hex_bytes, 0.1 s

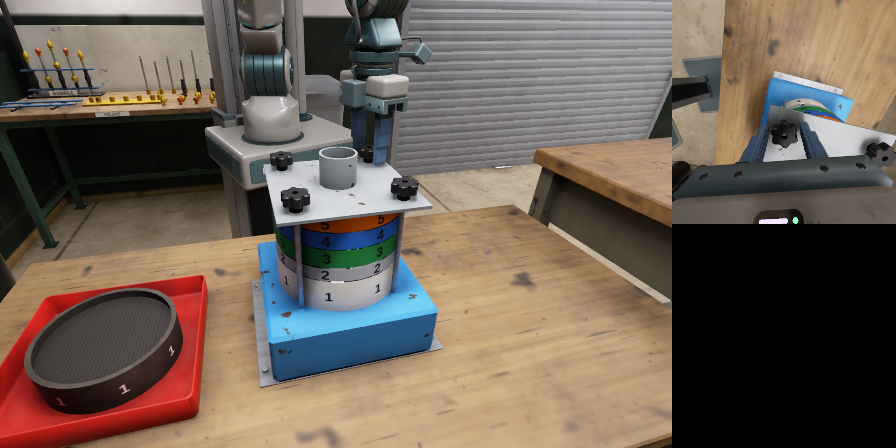R 55 192 574, 0 100 0, 55 0 -83, 45. Base. Camera 461, 0 50 87, 100 -1 0

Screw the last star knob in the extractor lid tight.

800800800800800800F48800800800
